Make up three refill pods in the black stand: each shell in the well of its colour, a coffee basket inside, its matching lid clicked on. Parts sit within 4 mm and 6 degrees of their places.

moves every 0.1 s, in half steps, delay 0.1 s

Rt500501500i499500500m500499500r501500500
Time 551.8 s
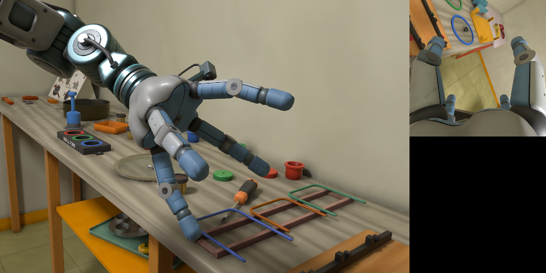C514 R510537350573543446453473416160t500407658i593500658m500593658r407500658e415483357

Rt500507501
Rt500526506i482500505m500482505r518500505
Rt500527505
Rt500525503i482500505m500482505r518500505
Rt500517499i482500503m500485502r518500503
Rt500514497i482500502m500489501r518500502
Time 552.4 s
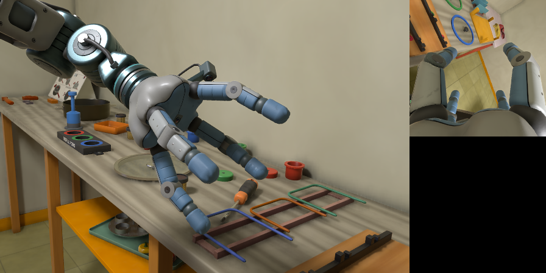C514 R510537350573543446453473416122t500436663i576500662m500576662r424500662e415483357

Rt500512496i482500501m500492500r518500501
Rt500511496i483500500m500492500r518500500
Ri486500499m500493499r518500499
Ri489500499m500493500r518500499
Ri492500498m500494499r518500497
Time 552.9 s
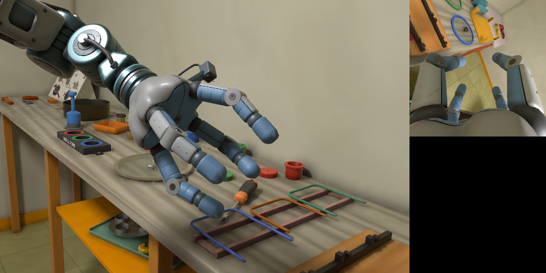C514 R510537350573543446453473416087t500455658i551500664m500562663r450500664e415483357

Ri493500498m500494499r517500497
Ri494500498m500495499r517500496
Ri494500498m500495499r517500495 B500500505
Ri494500498m500495499r516500494 B500500518
Ri495500497m500495498r516500493 B500500537
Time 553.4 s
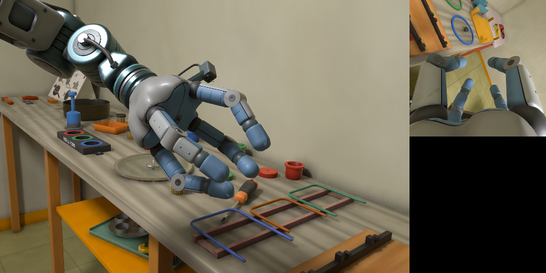C514 R510537351573543446453473416079t500456658i541500662m500554662r474500660e415483357

R498500500i495500497m500496498r515500492 B500500552
Ri496500498m500496498r515500492 B500500561
Rm500495498r514500491 B500500564
Ri499500499m500495498r514500490 B500500562
Rr513500489 B500500554
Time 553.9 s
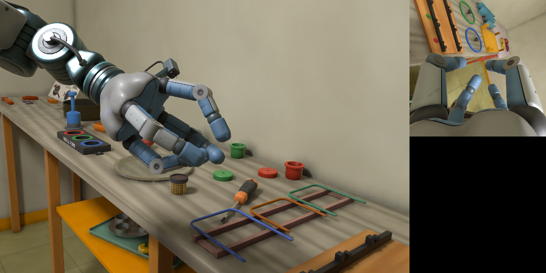C514 R500537364582543461470473408071t500456658i533500658m500547659r499500649e406483351

Rr512500489 B500500541
Rr512500488 B500500525
Rr511500488
R502500500r508500489 B505500501
Rr505500492 B512500502
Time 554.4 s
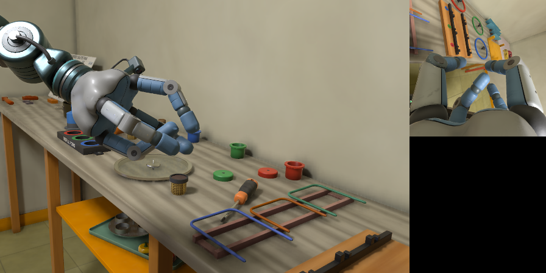C514 R492537371586543473483473405068t500456658i533500657m500543658r518500632e401483346

Rr503500493 B519500505
Rr502500494 B525500509
Rr501500494 B531500512
Rr501500494 B538501514
Rr501500494 B544501515
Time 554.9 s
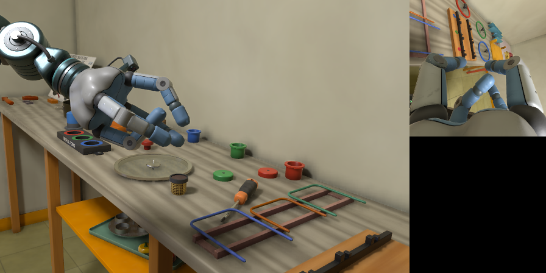C514 R488537383587543475485473405068t500456658i533500657m500543658r523500620e396483356

Rr501500494 B549501515
Rr501500494 B553501516
Rr500500494 B558501519
Rr500500494 B562501520
Rr500500494 B565501521
